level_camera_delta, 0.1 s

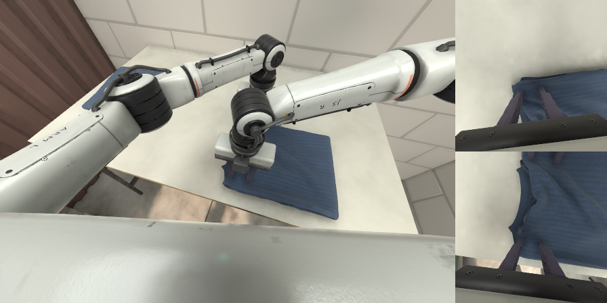R 38 433 187, 0 100 0, 96 0 -27, 45. L 93 434 387, -1 100 0, 96 1 -27, 44. Base. Head 3 57. Camera 467, 0 84 54, 100 0 0

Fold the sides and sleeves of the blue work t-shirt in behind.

R500501500 L500503500 B500500500 E501500
